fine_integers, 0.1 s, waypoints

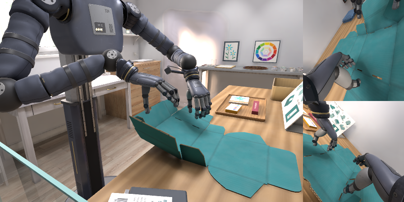R 448 -75 994, 32 8 -94, 88 36 32, 88, tips 15 -5 125, 21 99 126, 4 98 125, -13 99 122, -28 99 105. L 491 117 917, 0 0 -100, -76 65 0, 49, tips 15 -15 124, 21 -79 125, 4 -80 125, -12 -81 122, -28 -83 109. Base. Camera 755 -584 1195, -54 79 -29, 83 56 -2
44766,-7463,99368,16233,24007,3655,8846,1503,-511,12465,2058,9855,12558,402,9816,12515,-1255,9894,12202,-2759,9924,10504,49116,11730,91694,13160,-28522,-50,4907,1541,-1520,12418,2084,-7885,12544,373,-7970,12514,-1236,-8103,12174,-2773,-8340,10928,0,0,0

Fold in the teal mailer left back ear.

46230,-6139,98556,15120,26413,2129,8832,1509,-501,12468,2051,9809,12553,406,9834,12515,-1251,9873,12193,-2753,9838,10539,51057,14208,92108,16223,-26735,-179,5184,1539,-1351,12474,2085,-8021,12543,369,-7959,12514,-1241,-8161,12171,-2775,-8346,10928,1,0,-2
